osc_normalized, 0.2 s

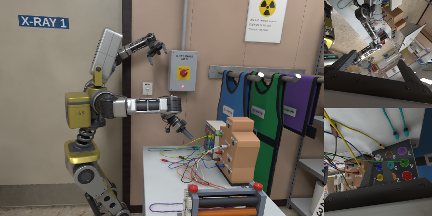R 544 -219 927, 52 -60 -60, 71 70 -8, 22. L 438 47 1391, -10 -78 -62, 51 -58 64, 110. Base. Camera -197 -1172 1385, 47 85 -23, 88 -48 4

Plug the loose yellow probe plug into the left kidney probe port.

[0.173, -0.099, -0.221, 0.076, -0.051, -0.025, 0.59, 0.000, 0.000, 0.000, 0.000, 0.000, 0.000, -1.00, 0.000, 0.000, 0.000]
